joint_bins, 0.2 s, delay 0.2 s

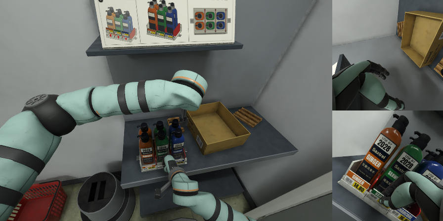R joints 4 21 -46 125 -4 -81 85, 376 -70 871, 35 18 -92, 94 -7 34, 0, tips 12 32 104, 17 41 105, 3 42 104. L joints 96 14 -65 94 61 -94 38, 487 -163 1170, 76 22 -61, -29 96 -2, 63, tips 13 -2 105, 17 -78 105, 3 -77 105. Torso joints 302. Base. Head -11 38. Camera 113 -18 1438, 73 -15 -67, -19 -98 1

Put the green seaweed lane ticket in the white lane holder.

126 125 119 115 86 137 152 0 128 128 128 128 128 128 128 128 128 128 128 128 128 128 129 128 201 128 128 128 128 128 128 128 128 128 128 128 128 128 128 128
